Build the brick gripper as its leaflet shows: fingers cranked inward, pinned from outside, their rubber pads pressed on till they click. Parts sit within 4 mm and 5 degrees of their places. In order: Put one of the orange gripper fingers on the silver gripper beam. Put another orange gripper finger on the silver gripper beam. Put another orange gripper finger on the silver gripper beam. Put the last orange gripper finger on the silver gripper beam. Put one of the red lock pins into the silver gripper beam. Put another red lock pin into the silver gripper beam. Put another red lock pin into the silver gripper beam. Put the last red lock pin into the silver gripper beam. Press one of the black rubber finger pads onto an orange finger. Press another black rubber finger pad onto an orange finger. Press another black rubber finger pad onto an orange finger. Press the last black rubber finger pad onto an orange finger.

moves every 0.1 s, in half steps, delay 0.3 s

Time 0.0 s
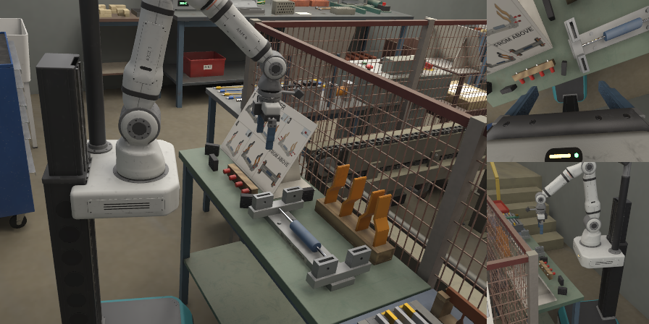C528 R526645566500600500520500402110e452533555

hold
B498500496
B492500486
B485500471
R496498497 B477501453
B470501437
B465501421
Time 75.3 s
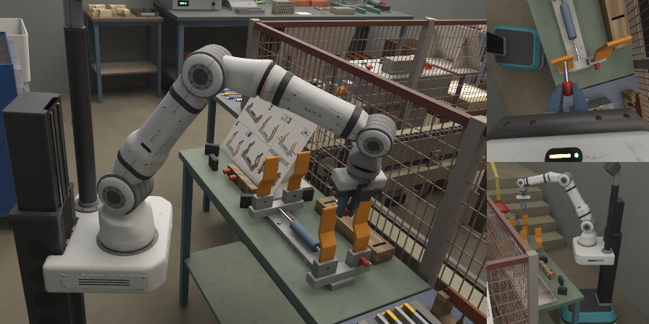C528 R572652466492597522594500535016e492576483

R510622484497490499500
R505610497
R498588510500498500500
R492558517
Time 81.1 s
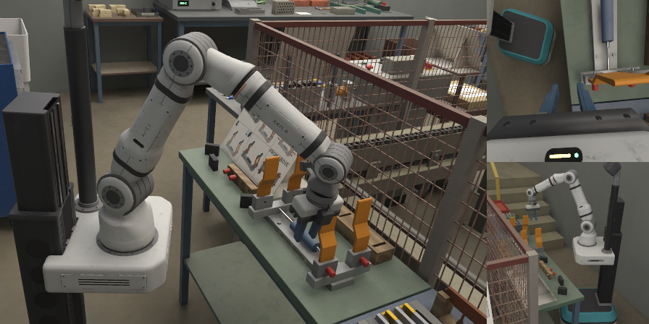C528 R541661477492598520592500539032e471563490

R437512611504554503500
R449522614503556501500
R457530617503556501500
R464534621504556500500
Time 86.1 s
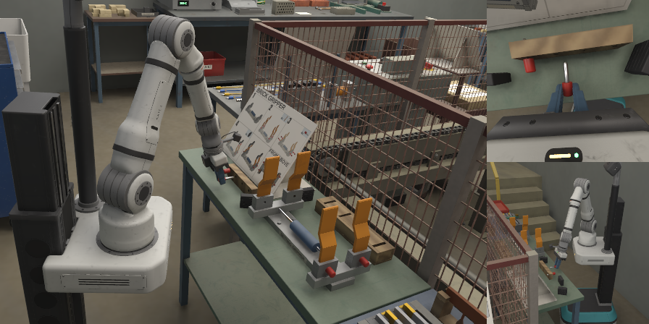C528 R499700592525596511536501407016e458567541

R566472438508572503500
R577480453510572502500
R587488473509570500500
R591496493508570498500
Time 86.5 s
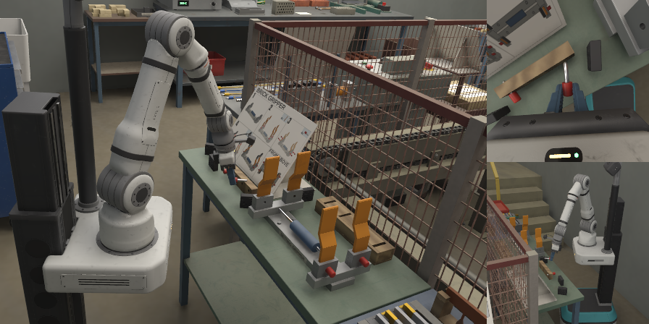C528 R513692578526597504482509402016e460564532

R591502511509570496500
R586504519506558495500
R580506520505540496500
R562504511503524496500
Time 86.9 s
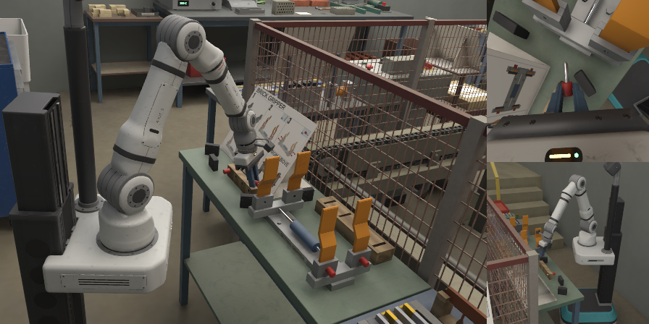C528 R532691577527596497437515424016e469567534

R540502497
R522500490
hold
R501500497500500500500
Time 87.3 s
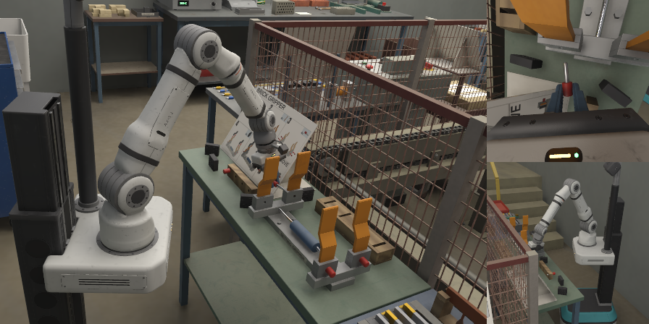C528 R543692579527596494426517435016e477572538

hold
hold
R502500499
R505500497
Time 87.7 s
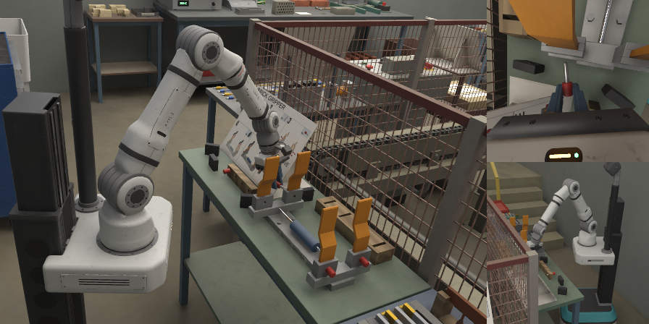C528 R544692578528596494426517435016e477572538

R508500494
R509500491500502500500
R508500494500506500500
R507500497500512500500
R506500499500514500500
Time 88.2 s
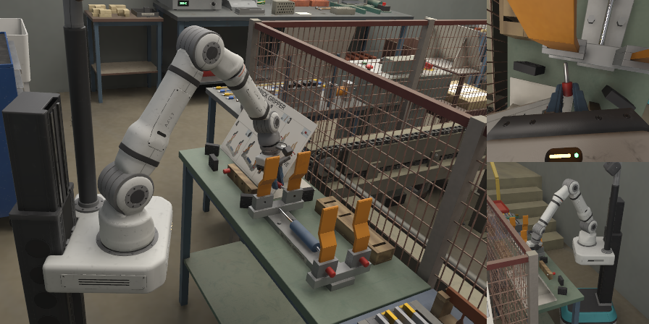C528 R546692577528596494426517435016e478572537

R506500499500514500500
R506500499500514500500
R508500498500516500500
R507500497500514500500
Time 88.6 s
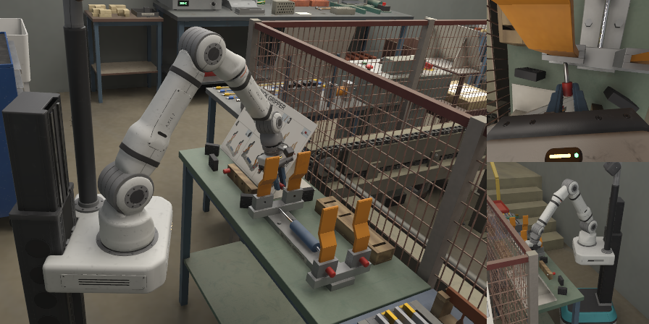C528 R547692576527596492421517441016e479573538

R507500497500512500500
R506500495500512500500
R507500492500510500500
R507500490
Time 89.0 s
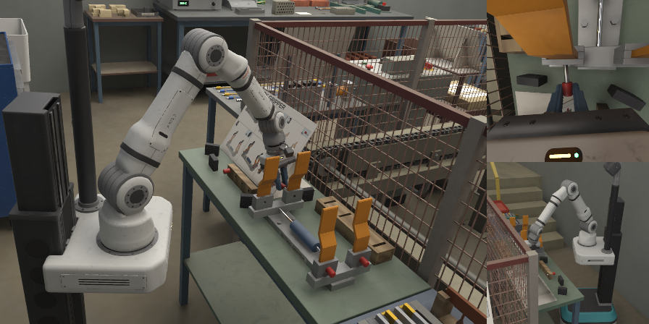C528 R549692576526596489415517450016e481574539

R507500490
R506500489
R506500489
R504500489
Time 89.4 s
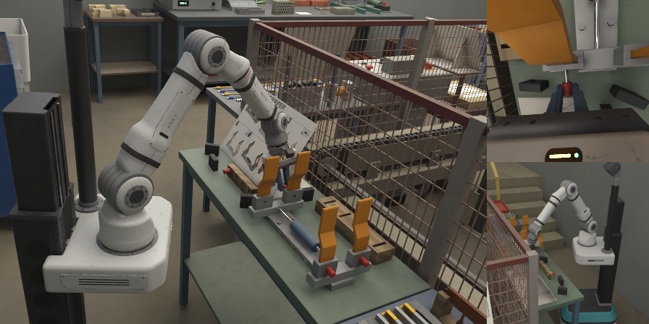C528 R550692574525596488413517455016e481575538

R504500489
R506500489
R506500489
R507500490
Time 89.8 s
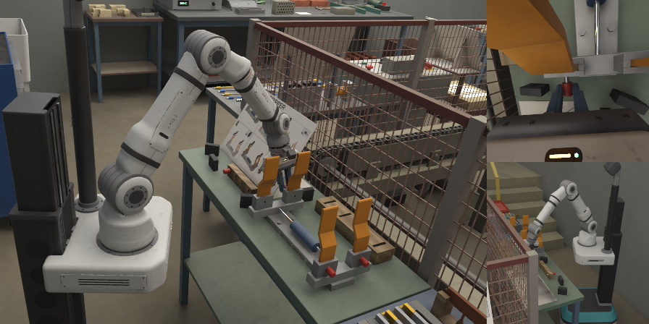C528 R551692572525596488413517455016e482574537

R505500491
R505500491
R506500489
hold
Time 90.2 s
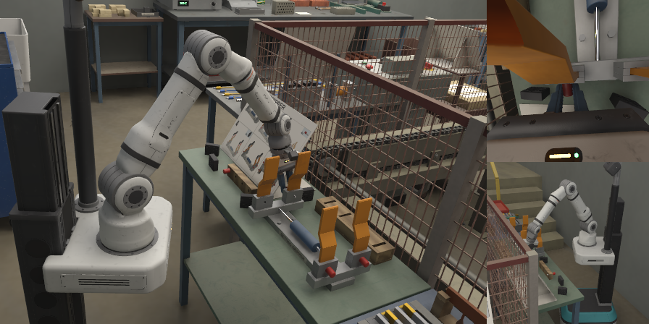C528 R552692570525596488413517455016e482574536

R501500497
hold
hold
hold
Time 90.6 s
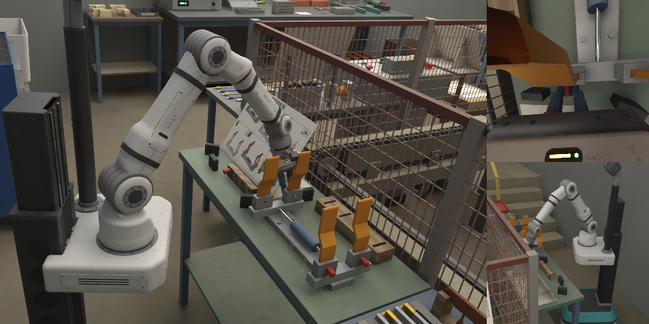C528 R553692570525596489413518455016e482574536

hold
hold
R500500500
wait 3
R500500500500500500516
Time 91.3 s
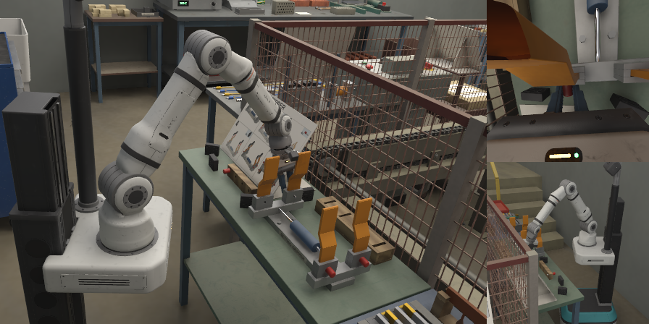C528 R553692570525596488413517455016e482574536

hold
hold
hold
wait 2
R498496501
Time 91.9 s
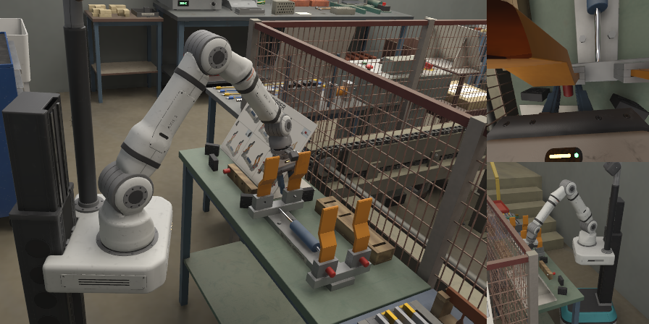C528 R553692570525596488413517455032e482574536

R493488508
R482478519
R470466530500498500500
R454462535498486501500
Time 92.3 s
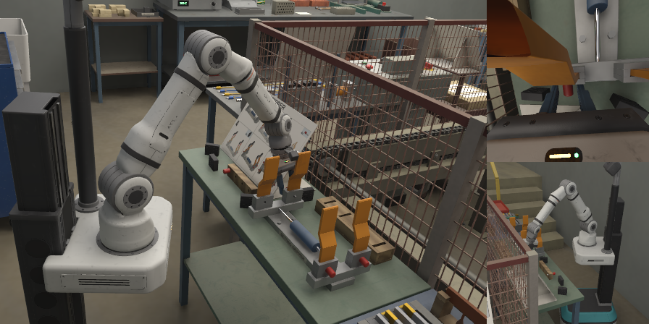C528 R551691571525596488413517455032e482574536

R433470536496466502500
R423482538495450504500
R424494544494438505500
R431504550493432503500
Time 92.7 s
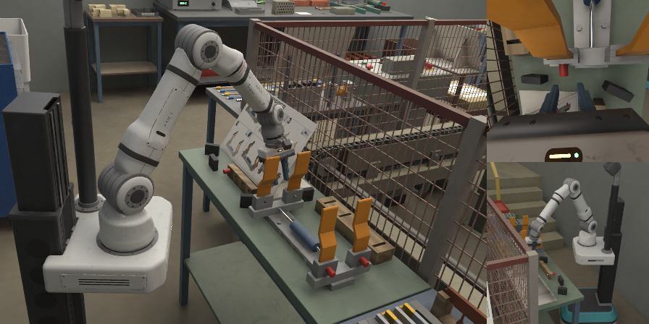C528 R542685577526596490419516444032e474570536

R434510553493430503500
R438512556493430503500
R438514557492430502500
R437514558493430499500
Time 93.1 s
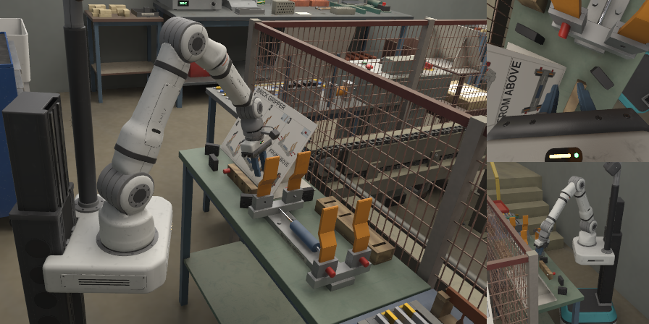C528 R527685587527596498454511412032e466567537

R437512558493432499500
R436512556493432499500
R436514556494434496500
R438516551496444497500
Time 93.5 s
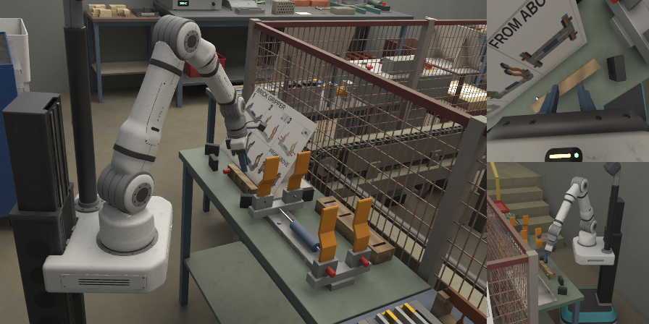C528 R513688600526596505504504400032e461568541

R448520544497464499500
R465526534497482499500
R485528520500492500500
R497522508
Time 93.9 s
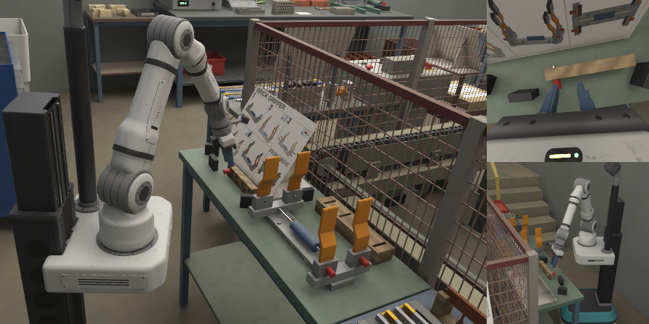C528 R501691610525596512543500410032e458569546

R503512501
hold
hold
hold
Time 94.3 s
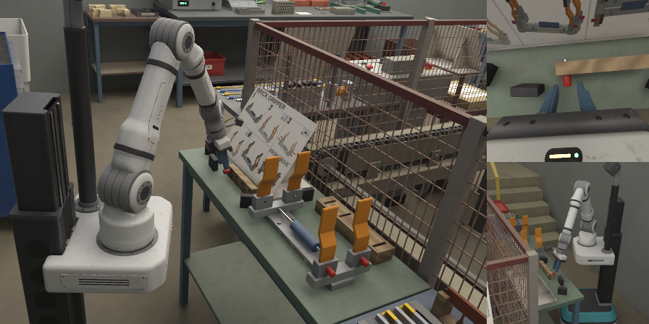C528 R499696613524596513546500411032e458571550

R503512501
R506528504498498501500
R510536507
R507532506
R504518503
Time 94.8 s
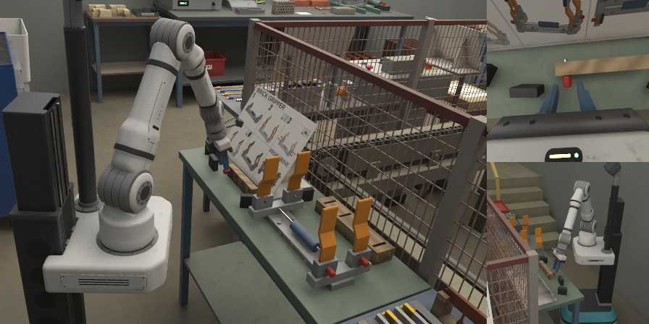C528 R499698613524596513546500411032e460573552

hold
hold
hold
R500500500500500500468
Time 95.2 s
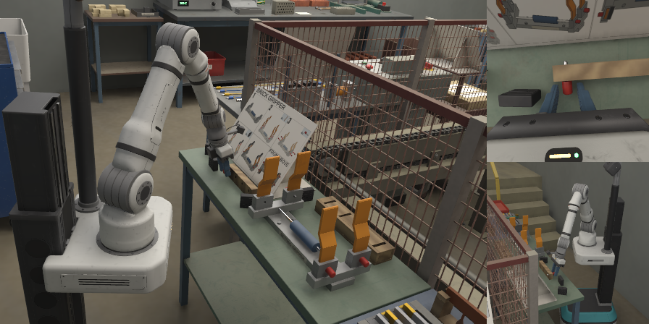C528 R501703614524596512547499412032e461575555

hold
hold
hold
hold
hold
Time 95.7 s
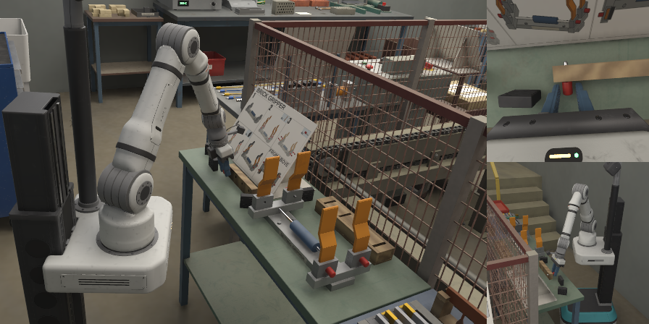C528 R501703614524596512547500412017e461575555

R494500496
R485500492
R474500486
R465500481
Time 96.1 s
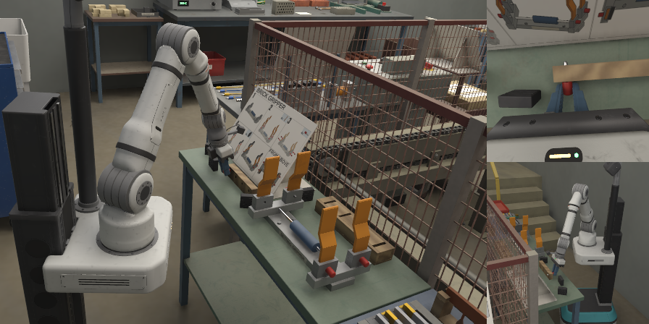C528 R500703614524596512547500412016e461575555

R463500477500502500500
R469498472
R487492462501512502500
R508482450501528502500
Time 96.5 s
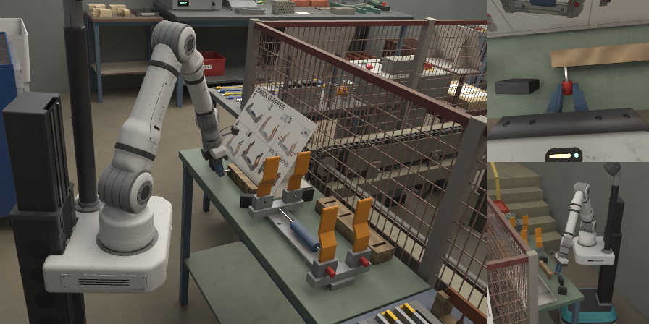C528 R494703611524596512546500411016e458573553

R522476443499544503500
R528474443498558501500
R533476443498566501500
R536474446499568503500
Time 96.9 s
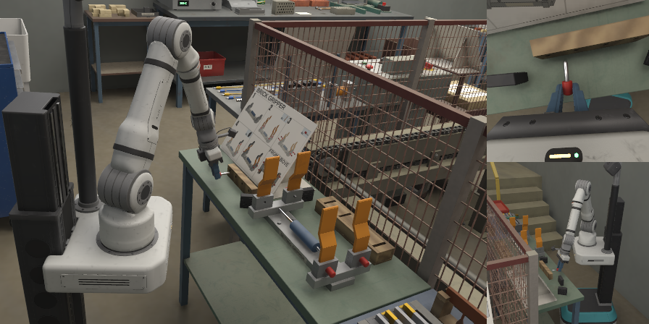C528 R494700601525596508529501404016e457569547

R537476447499568503500
R538476449499568503500
R540476453501568502500
R542476454501568502500
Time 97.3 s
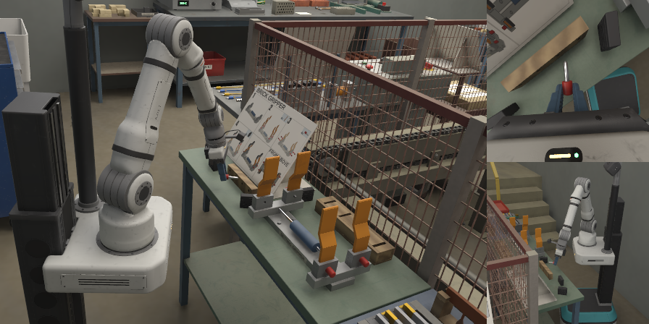C528 R502694587524597494473500404016e458567541

R545482455500568500500
R549490459500568500500
R549502458500560500500
R547512454501548502500
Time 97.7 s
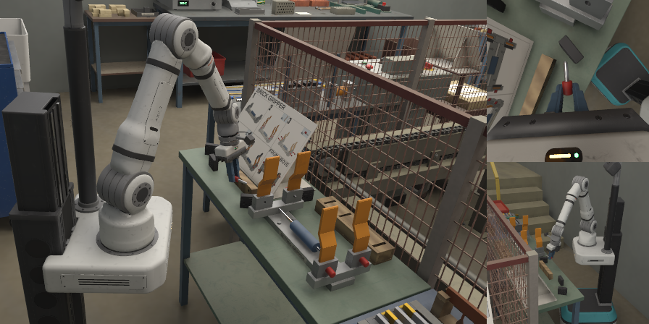C528 R510690579518597485434500425016e462566537

R537514456500530500500
R523506465
R511502477499502498500
hold
